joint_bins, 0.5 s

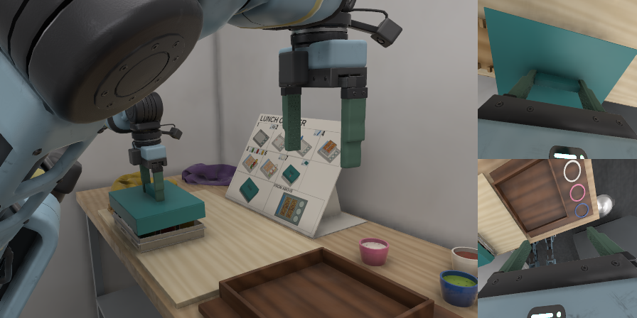R joints -3 137 57 87 128 -102 36, 481 -307 295, 0 0 -100, 0 -100 0, 110. L joints 142 59 -91 132 108 -96 83, 372 242 115, 3 3 -100, 16 -99 -3, 79. Torso joints 360. Base. Camera 214 -699 380, 38 90 -20, 92 -39 -3

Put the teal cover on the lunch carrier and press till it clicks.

128 128 128 128 128 128 128 255 123 129 126 132 122 132 131 164 128 128 128 128
